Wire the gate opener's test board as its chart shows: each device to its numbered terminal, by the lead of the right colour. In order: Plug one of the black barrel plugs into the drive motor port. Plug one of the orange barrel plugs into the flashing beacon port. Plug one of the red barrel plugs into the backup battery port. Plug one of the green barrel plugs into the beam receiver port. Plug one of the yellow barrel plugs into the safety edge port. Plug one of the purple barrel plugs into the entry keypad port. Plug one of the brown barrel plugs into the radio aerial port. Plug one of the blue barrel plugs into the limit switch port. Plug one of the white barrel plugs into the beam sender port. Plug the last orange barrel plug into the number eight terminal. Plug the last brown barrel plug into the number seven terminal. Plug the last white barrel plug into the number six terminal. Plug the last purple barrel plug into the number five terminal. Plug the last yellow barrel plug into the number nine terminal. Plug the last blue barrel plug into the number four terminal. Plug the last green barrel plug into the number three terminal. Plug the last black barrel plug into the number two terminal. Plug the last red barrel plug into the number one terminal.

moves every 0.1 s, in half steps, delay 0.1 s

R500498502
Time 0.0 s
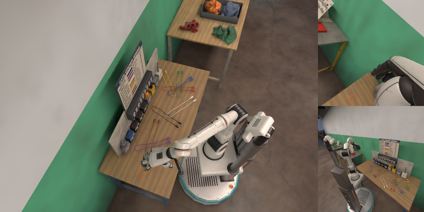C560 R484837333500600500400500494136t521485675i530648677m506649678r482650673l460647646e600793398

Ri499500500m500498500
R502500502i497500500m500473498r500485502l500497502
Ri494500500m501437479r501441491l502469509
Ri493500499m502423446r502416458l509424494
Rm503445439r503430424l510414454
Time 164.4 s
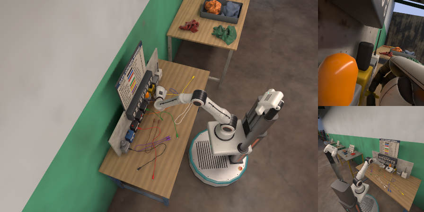C560 R467944541470583547531462587000t522551655i526579657m510564588r485562579l468560571e555838455

Rt501500500i501500500r501500500l500500501
Rt500499500i500501500
Rt500498500i500502500
Rt500498500i500503500l501500500
R504498499t500496500i500504500
Rt501491500i499510499m500499507r499500504l501499502
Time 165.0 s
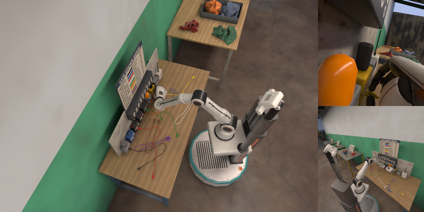C560 R467944540470583547531462587003t522549655i527582658m510564588r486562579l468560572e555838455

R504498499t501487500i498514499m500497510r499499506l501498504
R509492496t500488499i497514499m499498512r500496510l501497508
R513482488500498500500t500492500m499500509r500498506l501498504
R522468472499492496500m499500506l501497505
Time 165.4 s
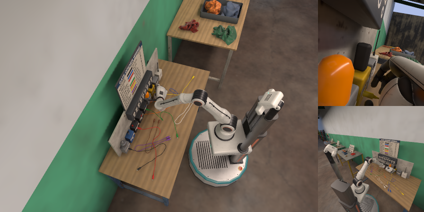C560 R469943540470583547531462587023t523536654i524597656m509561600r486559587l469557578e556837455

R534456452498484491500m500500504r500500503l501498504
R542450433495466487500
R542454425492450480500r500500503l501500502
R539460418493440476500r500500502l501501502
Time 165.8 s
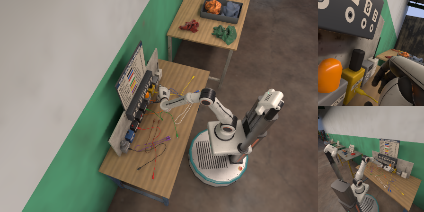C560 R475934528468587539510463592026t523533655i524599656m509562605r486558591l470554583e568826450

R533468419495436476500r500499502
R529472418495432476500
R526476420496434479500r500499501l500500501
R524482421498434479500
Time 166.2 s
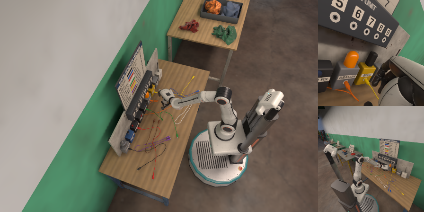C560 R482928509470593521459467585026t523533655i524599656m509562605r486558593l470555584e591814443

R522486423500432480500
R518486422502432480500
R515488425504434480500
R512490429504434480500
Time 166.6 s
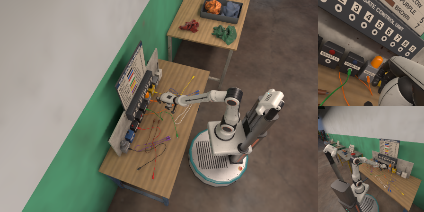C560 R486925491477597511419475553026t523533655i524599656m509562605r486557594l470555585e606810439

R514494431504434480500
R511494433506436481500
R509494435507436483500
R507496436506436483500
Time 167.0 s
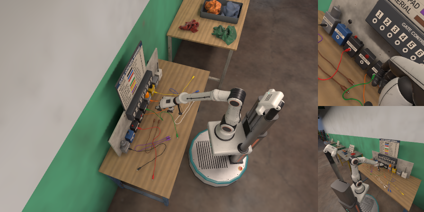C560 R489924475487599509401487507026t523533655i524599656m509562605r486557594l470555585e610810437

R506498440506436483500
R506502442507436483500
R506502440507434483500
R506504442508434481500
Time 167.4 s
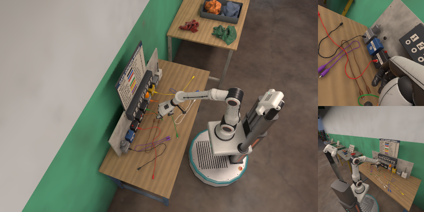C560 R491924462495599512409501459026t523533655i524599656m509562605r486557594l470555585e607810438

R503504444506436481500
R502504449506440483500
R504506452507440485500
R506508452507438485500
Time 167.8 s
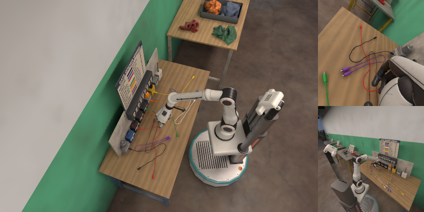C560 R492925450501598519439516422026t523533655i524599656m509562605r486557594l470555585e598811440

R504508452507438483500
R504508452508436481500
R504510452508438481500
R504512452508436481500
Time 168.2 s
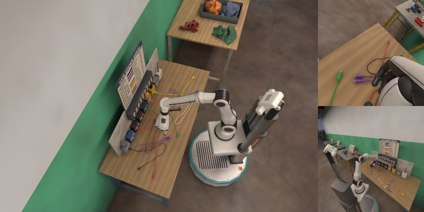C560 R493927440502596527485527405026t523533655i524599656m509562605r486557594l470555585e587815440

R503512454508436481500
R503514456510438480500
R504514458510440480500
R504516458511438478500
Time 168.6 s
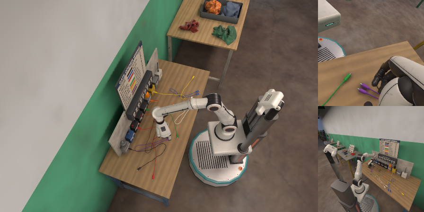C560 R494929430500594535535533412026t523533655i524599656m509562605r486557594l470555585e575820435

R504518460513438478500
R504520460513440478500
R504520462513444478500
R503524464513444476500
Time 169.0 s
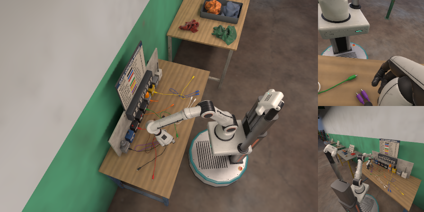C560 R494933421497590542575530442026t523533655i524599656m509562605r486557594l470555585e564827427

R503528466515448475500
R501534474513456476500
R502538482510468482500
R504536493507482487500
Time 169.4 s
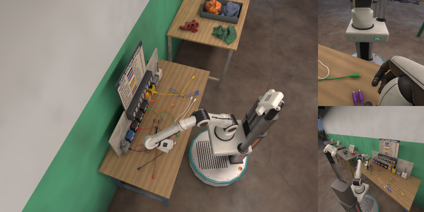C560 R494940415496587549595518477026t523533655i524599656m509562605r486557594l470555585e555837416

R504526501505496493500
R503516505
hold
hold
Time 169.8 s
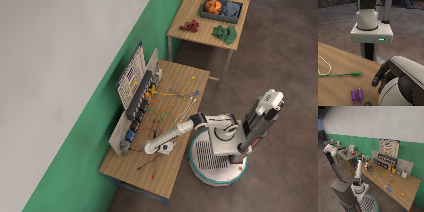C560 R495945414498585552597514481026t523533655i524599656m509562605r486557594l470555585e551843412

R502498502
hold
R502498502
R502498502
R501498504
hold
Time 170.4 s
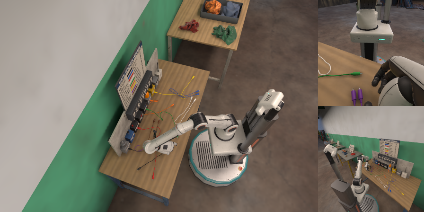C560 R495945415498585552597514481026t523533655i524599656m509562605r486557594l470555585e551843412

hold
hold
R507506518498502500500
R513514535498506500500
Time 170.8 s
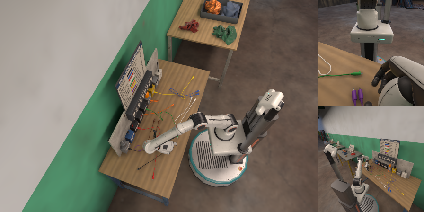C560 R495945415498585552597514481026t523533655i524599656m509562605r486557594l470555585e551843412

R516518544498506500500
R514522540498506502500
R509526524
R505528507
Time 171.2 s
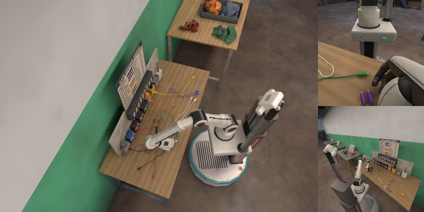C560 R498950424500586551596514476026t523533655i524599656m509562605r486557594l470555585e551841417

R502526500
R502518500
R502508500
hold
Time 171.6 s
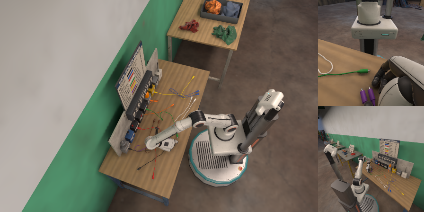C560 R498955424500586551596514476026t523533655i524599656m509562605r486557594l470555585e549843417

hold
Rt501507500i500496501
hold
Ri500496501
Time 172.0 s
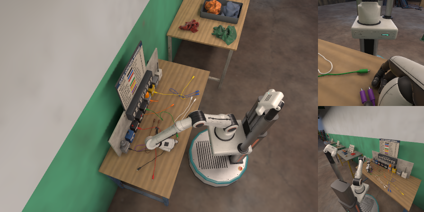C560 R498955424500586551596514476022t524536655i524597656m509562605r486557594l470555585e549843417

Ri500496501
Ri500496501
Rt500502499i500495500
Rt500503500i500495500
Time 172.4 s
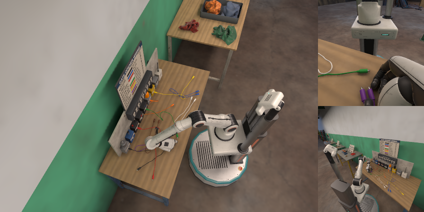C560 R498955424500586551596514476015t524540655i525592656m509562605r486557594l470555585e549843417

Rt500503500i500495500
Rt500503500i500496500
Rt500500499i500499499
Rt501503498i501496498m500500497r500500497l500501497
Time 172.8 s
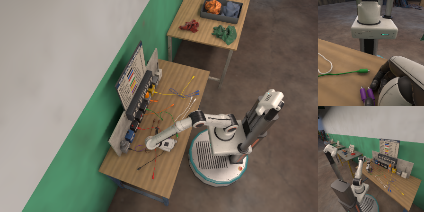C560 R498956424500586551596514476011t524543655i525588657m509561605r486557594l470555585e549843417

Rt501507497i501493497m500500495r500500496l501501496
Ri501493497r500500496
Rt500505499i500496499m500500495r500500496l501501496
Rt500501501m500500496r500500496
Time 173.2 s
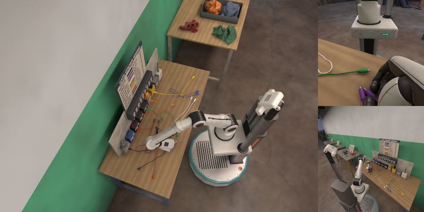C560 R498956424500586551596514476002t525548652i526582654m509561600r486557590l470556581e549843417

Ri500500501m500500496r500501496l501501497
Rt500501500i500499501m500500496r500501496l500501497
Rt500502500i500498501m500500496r500501496l500501497
Rm500501496r499501496l500501497
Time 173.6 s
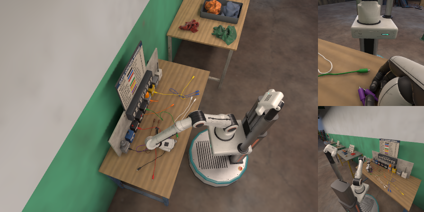C560 R498956424500586551596514476001t525549653i526582655m509561594r486558584l470558577e549843417

Rt500503500i501497500l500501497
Rm500502498r499502498
Rt500503499i501497499
Rt500503499i500497499r500502499
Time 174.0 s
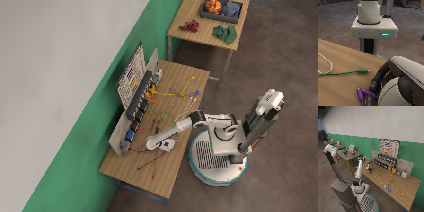C560 R498956424500586551596514476000t525550654i527580656m509563591r486559581l469559573e549843417

hold
Ri500497499
Rt500504499
Ri500496499
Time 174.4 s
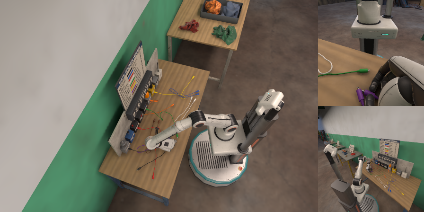C560 R498956424500586551596514476000t525550654i526580656m509564591r486561580l469559573e549843417

hold
hold
hold
R501476504499500504500i501496498
